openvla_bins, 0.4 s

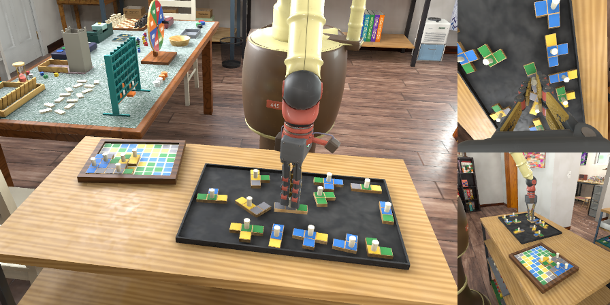R 153 108 994, 0 86 51, -41 46 -79, 11. Camera 668, 0 -86 -51

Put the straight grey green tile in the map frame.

96 97 132 129 102 114 0
